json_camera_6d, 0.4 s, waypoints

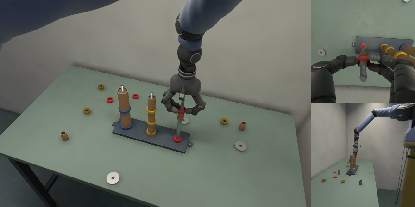R 102 29 896, -1 71 70, -95 -23 21, 25, tips 0 -26 158, 15 20 160, -15 23 160. Base. Camera 859, 2 -71 -71
{"arm": {"position": [0.102, 0.029, 0.896], "rotation": [-0.311, 0.664, -0.680, -0.950, -0.228, 0.212], "gripper": 0.025, "thumb": [0.000, -0.026, 0.158], "index": [0.015, 0.020, 0.160], "middle": [-0.015, 0.023, 0.160]}, "base": [0.000, 0.000, 0.000]}

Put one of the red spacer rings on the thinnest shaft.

{"arm": {"position": [0.101, 0.024, 0.891], "rotation": [-0.311, 0.669, -0.676, -0.950, -0.235, 0.204], "gripper": 0.031, "thumb": [0.000, -0.028, 0.158], "index": [0.015, 0.023, 0.160], "middle": [-0.015, 0.026, 0.160]}, "base": [0.000, 0.000, 0.000]}
